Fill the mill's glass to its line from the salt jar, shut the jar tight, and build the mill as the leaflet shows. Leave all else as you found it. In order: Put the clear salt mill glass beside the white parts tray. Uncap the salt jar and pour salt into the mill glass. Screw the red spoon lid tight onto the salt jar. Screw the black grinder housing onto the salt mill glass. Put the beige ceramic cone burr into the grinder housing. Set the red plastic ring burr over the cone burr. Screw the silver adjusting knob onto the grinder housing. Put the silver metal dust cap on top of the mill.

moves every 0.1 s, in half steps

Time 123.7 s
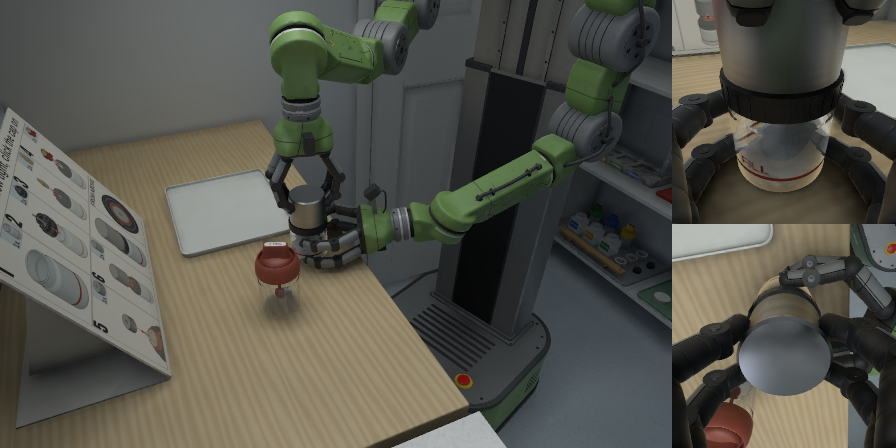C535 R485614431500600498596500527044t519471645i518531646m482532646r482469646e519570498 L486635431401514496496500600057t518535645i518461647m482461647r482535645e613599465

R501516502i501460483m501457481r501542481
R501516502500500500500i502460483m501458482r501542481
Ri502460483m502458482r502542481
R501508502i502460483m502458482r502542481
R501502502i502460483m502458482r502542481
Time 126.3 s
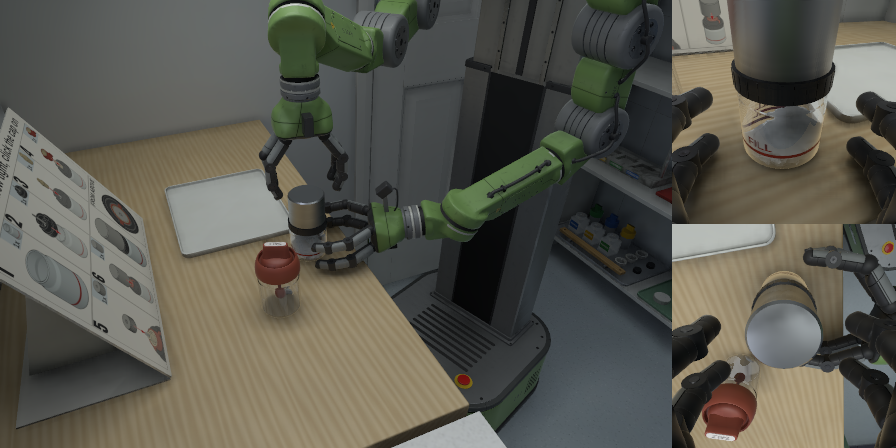C535 R485604431500600498596500527084t519450646i518550646m482550647r482451647e519565498 L492634431401514496496500600097t518556646i518444646m482443646r482556647e618598468

R503424501e498434494 L545488503e517498515
R501444502 L534492503
R498468501 L520496502
hold
R501498502
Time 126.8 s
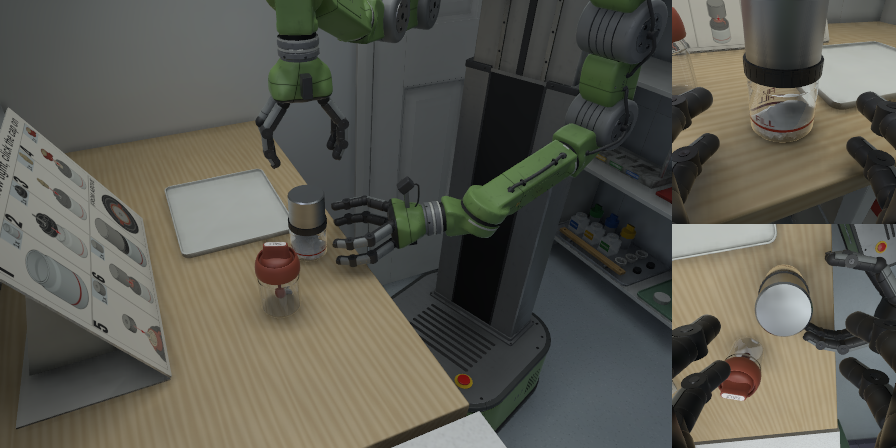C535 R485591431500600498596500527084t519450646i518550646m482550647r482451647e518554497 L499632432401514496496500600097t518556646i518444646m482443646r482556647e623597473

hold
L503496501
L516490497
L530484494
L544480492
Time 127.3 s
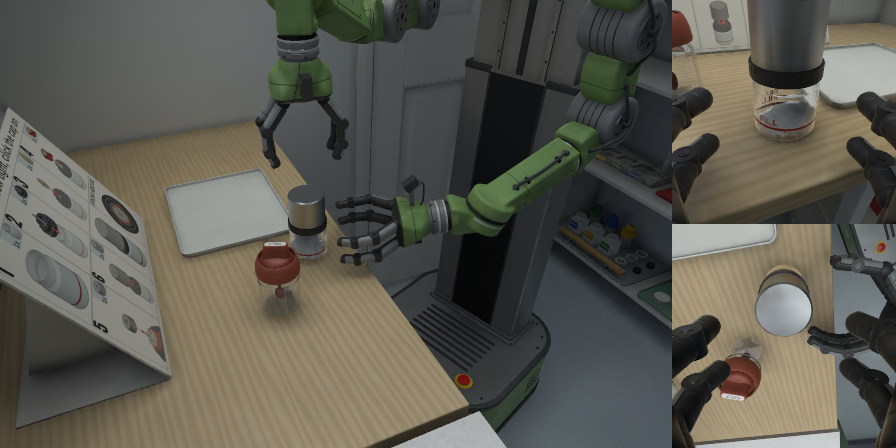C535 R485591431500600498596500527084t519450646i518550646m482550647r482451647e518554497 L502631431401514496496500600097t518556646i518444646m482443647r482556647e624596475

L550474490
L544478490
L532484493
L516490497
hold
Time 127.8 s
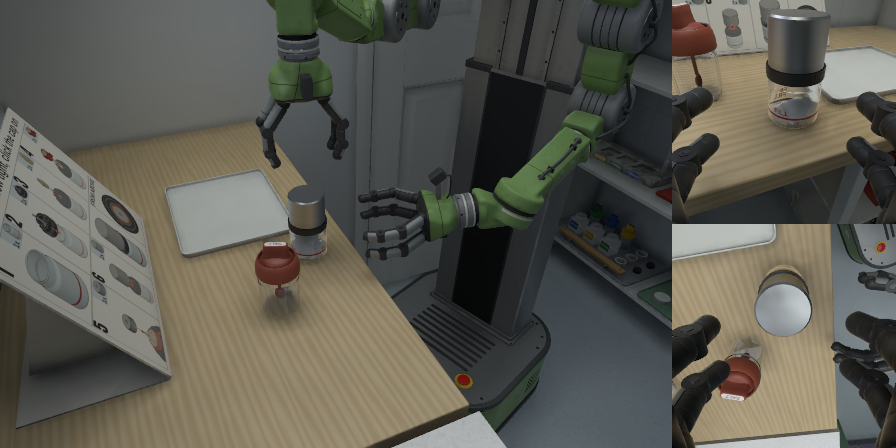C535 R485591431500600498596500527084t519450646i518550646m482550647r482451647e518554497 L512626428401514496496500600097t518556646i518444646m482443647r482556647e626594483

hold
hold
hold
hold
hold
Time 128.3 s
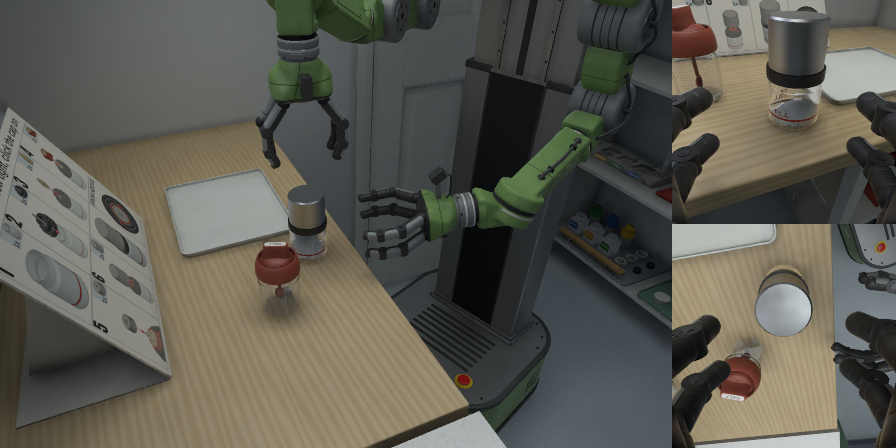C535 R485591431500600498596500527084t519450646i518550646m482550647r482451647e518554497 L512626428401514496496500600097t518556646i518444646m482443647r482556647e626594483

hold
hold
hold
hold
hold
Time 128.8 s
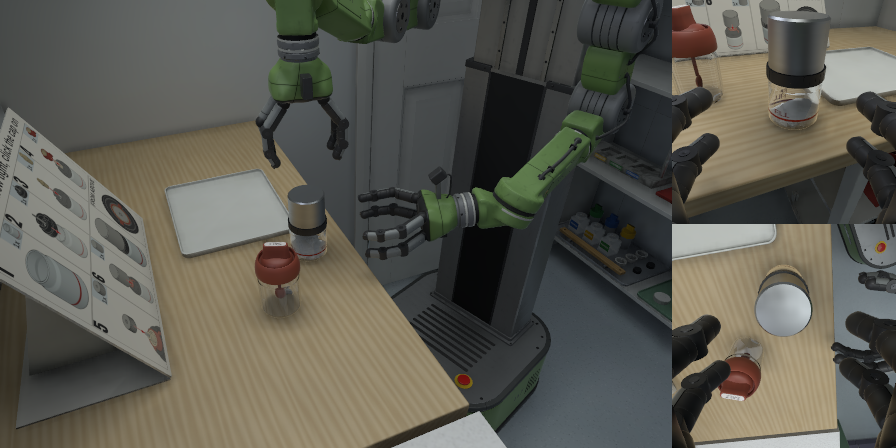C535 R485591431500600498596500527084t519450646i518550646m482550647r482451647e518554497 L512626428401514496496500600097t518556646i518444646m482443647r482556647e626594483

done
